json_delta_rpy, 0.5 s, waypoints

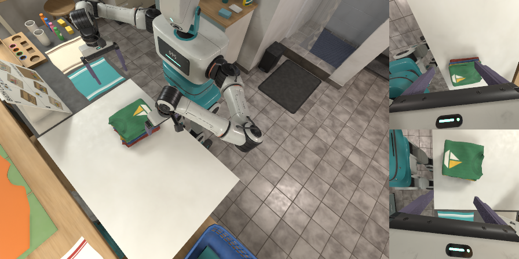R 375 -188 241, 0 20 -98, 99 -12 -2, 128. L 377 178 242, 0 -24 -97, 99 -10 2, 128. Base. Camera 590 511 980, -35 -26 -90, -70 71 7

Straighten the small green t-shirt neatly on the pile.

{"done": true}
